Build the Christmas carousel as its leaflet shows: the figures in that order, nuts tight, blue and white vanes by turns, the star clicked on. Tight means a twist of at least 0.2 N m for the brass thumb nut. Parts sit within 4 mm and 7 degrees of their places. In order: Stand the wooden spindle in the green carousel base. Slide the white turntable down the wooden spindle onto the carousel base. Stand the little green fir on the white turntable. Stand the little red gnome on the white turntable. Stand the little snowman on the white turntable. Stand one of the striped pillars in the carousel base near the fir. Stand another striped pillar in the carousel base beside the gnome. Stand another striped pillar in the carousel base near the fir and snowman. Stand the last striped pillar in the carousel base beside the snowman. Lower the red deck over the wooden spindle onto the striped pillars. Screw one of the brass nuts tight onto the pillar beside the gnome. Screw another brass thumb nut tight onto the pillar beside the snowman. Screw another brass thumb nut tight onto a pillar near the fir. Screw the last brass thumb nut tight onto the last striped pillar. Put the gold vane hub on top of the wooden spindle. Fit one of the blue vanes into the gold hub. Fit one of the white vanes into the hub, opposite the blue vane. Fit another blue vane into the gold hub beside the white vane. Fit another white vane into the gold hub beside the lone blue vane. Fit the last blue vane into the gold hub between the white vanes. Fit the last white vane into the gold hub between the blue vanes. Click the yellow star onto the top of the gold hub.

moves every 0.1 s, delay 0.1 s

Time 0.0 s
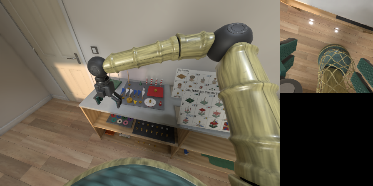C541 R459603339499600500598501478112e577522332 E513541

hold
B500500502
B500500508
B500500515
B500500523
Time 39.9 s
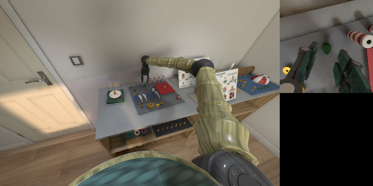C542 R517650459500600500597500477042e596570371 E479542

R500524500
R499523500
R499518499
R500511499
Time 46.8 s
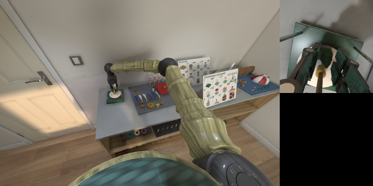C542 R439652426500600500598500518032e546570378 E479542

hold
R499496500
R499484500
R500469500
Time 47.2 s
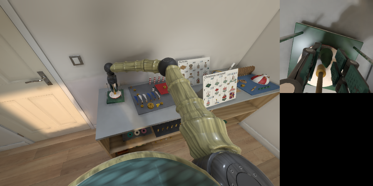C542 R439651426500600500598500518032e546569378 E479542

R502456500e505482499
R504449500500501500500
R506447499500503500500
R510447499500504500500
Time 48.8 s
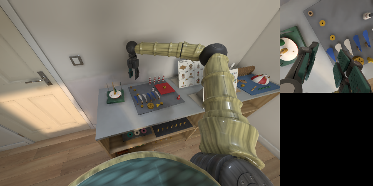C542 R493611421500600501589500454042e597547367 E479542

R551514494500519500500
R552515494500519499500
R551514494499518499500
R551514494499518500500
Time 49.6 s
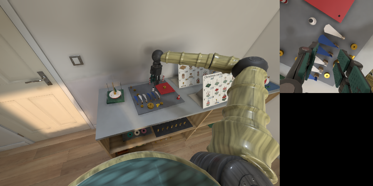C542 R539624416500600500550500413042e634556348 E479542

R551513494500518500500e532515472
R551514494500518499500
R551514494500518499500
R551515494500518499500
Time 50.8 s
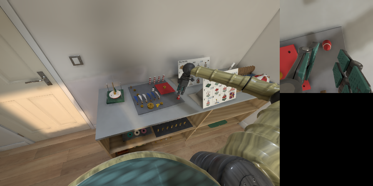C542 R598646410500600500478500402042e666575312 E479542

R500506498
hold
hold
hold
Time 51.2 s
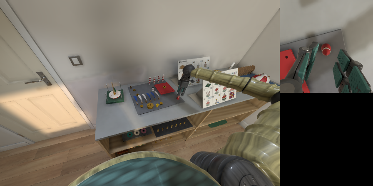C542 R598649409500600500477500403042e665575311 E479542

hold
hold
R498500500
R498500500
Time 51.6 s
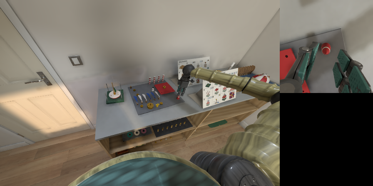C542 R598649409500600500477500403042e666575312 E479542

hold
hold
hold
R501509500
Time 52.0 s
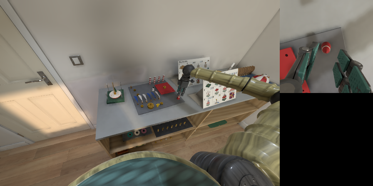C542 R599648410500600500477500403042e667575312 E479542

R501518500
R500521500
R499518500
R499513499
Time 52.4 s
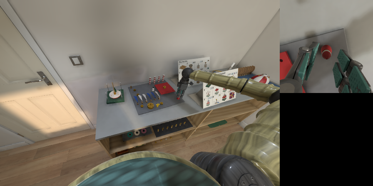C542 R599656410500600499477499403042e666575313 E479542

R499509499
R499504499
hold
hold
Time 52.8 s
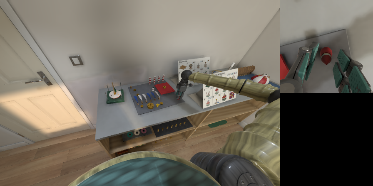C542 R599660409500600500477500403042e665576314 E479542

R499499500500500500472
hold
hold
hold
hold
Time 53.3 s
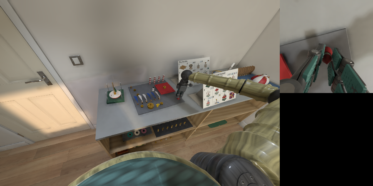C542 R599660410500600499477500403018e666576314 E479542

hold
R499499499500500500495
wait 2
R500498500
R494492500
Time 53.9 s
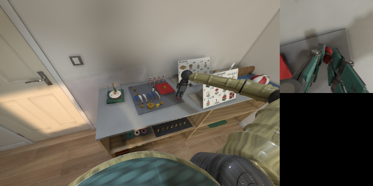C542 R599660410500600499477499403018e666576314 E479542

R484481500
R470475501500501500500
R457476500
R449479500500501500500e484491524
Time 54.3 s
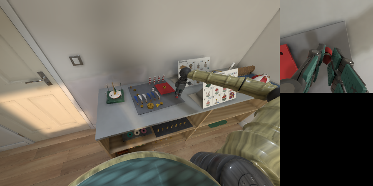C542 R592653410500600500477500403017e664574316 E479542

R446482501
R445485501500501500500
R446486501
R447487501500501500500
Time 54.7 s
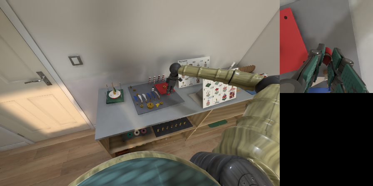C542 R569645410500600500475500403017e654568328 E479542

R447488501e472489529
R448489501500501501500e470491529
R450489502500502501500e470490527
R448488502
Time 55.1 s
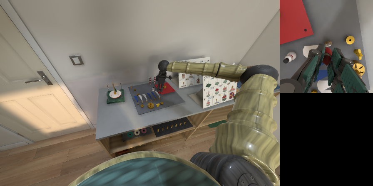C542 R547640411500600500474500403017e643562342 E479542

R446487501501501500500
R446487500501501500500
R447487500
R447488501500501500500
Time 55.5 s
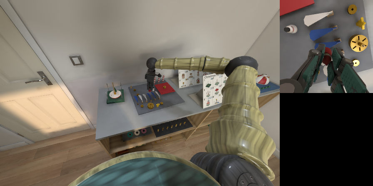C542 R521634411500600500472500404017e622555357 E479542

R447488502e459492522
R446487501500501501500
R447487500
R447488501501501500500
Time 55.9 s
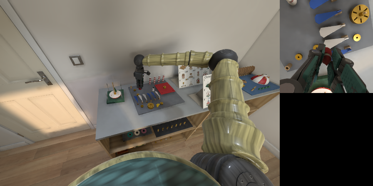C542 R500629412500600499471499404017e608552364 E479542

R447489501501502500500
R446490501
R446493501e453497512
R448499501501501500500e454502511
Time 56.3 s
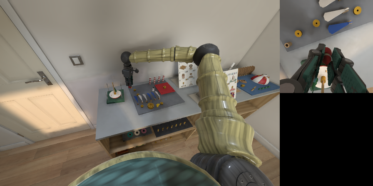C542 R477624412500600499469500405017e587548370 E479542

R451507501
R459517501500501501500
R469528500
R482534500
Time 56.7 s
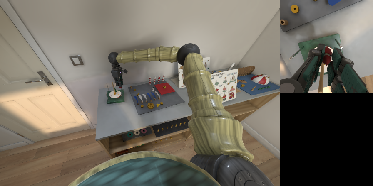C542 R456627413501600499467499406017e568550375 E479542

R493534500
R499528500
R501520499
R500511499501500500500
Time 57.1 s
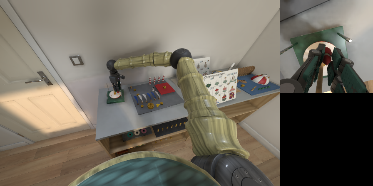C542 R450641413500600499467499406017e561557377 E479542

R500504500
hold
hold
hold
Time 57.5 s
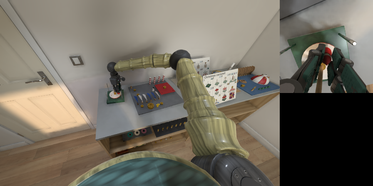C542 R450644413500600500467500406017e561558377 E479542

hold
R501500499
R501500500
R501500500
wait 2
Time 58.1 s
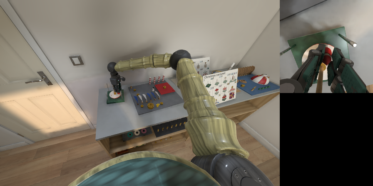C542 R451644413500600500467500406017e562558377 E479542

hold
R497504500
R495508499
R497509499
R499506500
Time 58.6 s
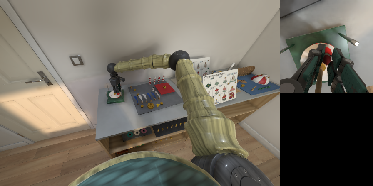C542 R450647413500600500467500406017e561559377 E479542

R500505500
R500505499
R499505499
R499504500
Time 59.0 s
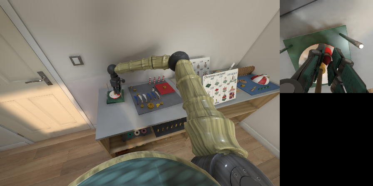C542 R450649413500600500467500406017e560560377 E479542

R500502500
hold
hold
hold
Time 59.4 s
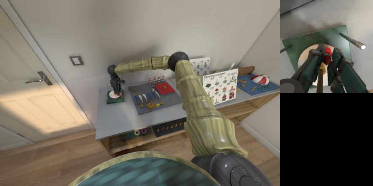C542 R450650413500600500467500406017e560561377 E479542

R500500500500500500515
hold
hold
hold
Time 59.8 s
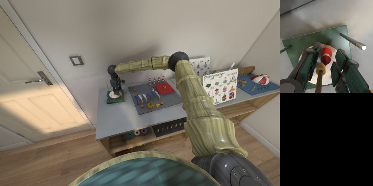C542 R450650413500600500467500406032e560561377 E479542

hold
hold
R500496500
R501482500
R503466501500501500500
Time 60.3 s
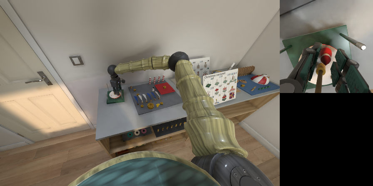C542 R450650413500600500467500406032e560560377 E479542

R510455503500505500500e513481496
R520453505500508500510
R533462510500513500500
R543474513500517500500
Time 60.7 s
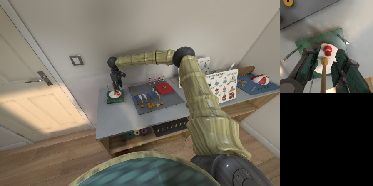C542 R455632414500600500461500408038e567552375 E479542

R549488515499519499500
R552499515499520499500
R552507515500520500500
R551510515500520500500e539509491
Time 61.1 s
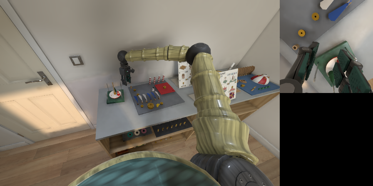C542 R475626421500600500437500422042e583548372 E479542

R551512515500520499500
R551513515500520499500
R551512515500520500500
R551512515500520500500
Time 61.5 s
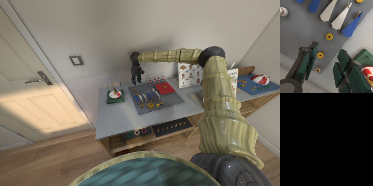C542 R498631427500600500416500445042e600551367 E479542

R551513515500519499500
R550514515500519499500
R548516514500519499500
R545517512500518500500e524512489
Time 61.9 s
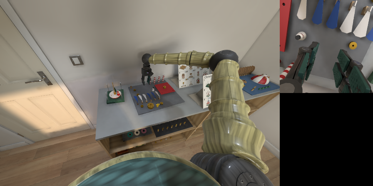C542 R521637434500600500404499472042e613554362 E479542

R537518510501514500500e519514492
R528519508501511499500
R514516504500506499500
R505512501500502500500
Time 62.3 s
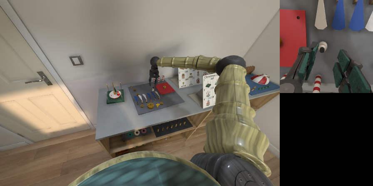C542 R537645439499600500400499495042e621559358 E479542

R501507500
hold
hold
hold
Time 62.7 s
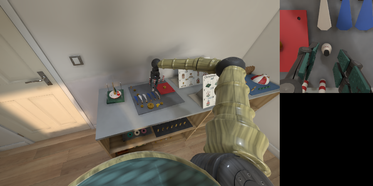C542 R539649440499600500400499497042e621561358 E479542

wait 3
R499499499
hold
hold
R499499500
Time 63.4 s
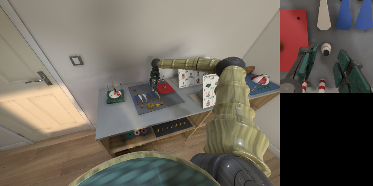C542 R539648440499600500400499497042e622561358 E479542

hold
R499504499
R500512499500500499500
R500518499
R499520500
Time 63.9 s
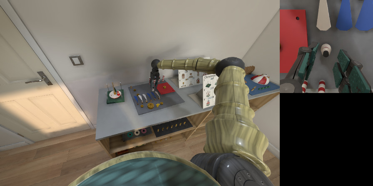C542 R539652440500600500400500497042e621562359 E479542

R500517499
R500512499
R500506499
R499502499
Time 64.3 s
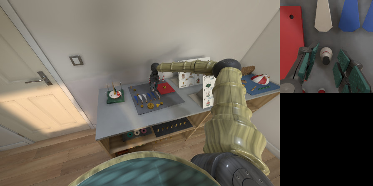C542 R539658440500600500400500497042e620564359 E479542

hold
R500500500500500500472
R500500500
hold
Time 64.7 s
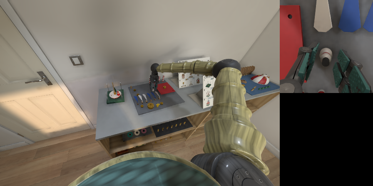C542 R539659440500600500400500497037e620564360 E479542

hold
hold
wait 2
R499498499
R499495499
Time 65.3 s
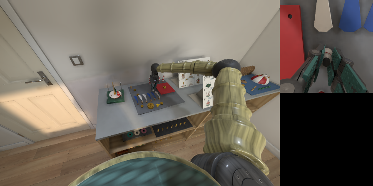C542 R539659440500600500400500497017e620564360 E479542

R499483499
R498468499500501500500
R495455499
R491450497500502500500
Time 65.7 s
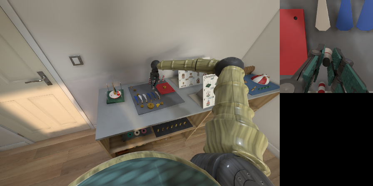C542 R538650439500600500400500498017e621561358 E479542

R484450496500504499500
R479452495500505499500e492483501
R472456493500506500500
R466461491500508500500
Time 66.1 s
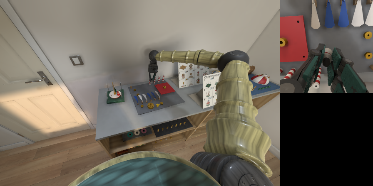C542 R531628437500600500400500504017e620553358 E479542

R460467489500509500500
R455475488500510500500
R452482486500512500500
R451487486500512500500
